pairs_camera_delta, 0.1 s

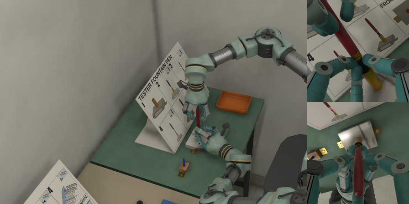R 178 54 1712, 9 75 66, 97 -22 11, 25, tips 0 -20 147, 18 10 146, -18 10 146. L 184 115 1755, -61 -48 63, 79 -46 41, 4, tips 0 16 145, 5 -5 144, -4 -4 142. Base. Camera 2166, -9 -74 -66

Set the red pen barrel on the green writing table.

R: position x=+1 y=+0 z=+0 rotation rx=+3.2 ry=+26.8 rz=+23.8 grip=+1 thumb thumb_x=+0 thumb_y=+0 thumb_z=+0 index index_x=+0 index_y=+0 index_z=+0 middle middle_x=+0 middle_y=+0 middle_z=+0 | L: position x=+0 y=+0 z=+0 grip=+23 thumb thumb_x=+0 thumb_y=-27 thumb_z=-17 index index_x=-29 index_y=+19 index_z=-28 middle middle_x=+26 middle_y=+17 middle_z=-25 | base forward=+0 left=+0 turn_left=+0.0
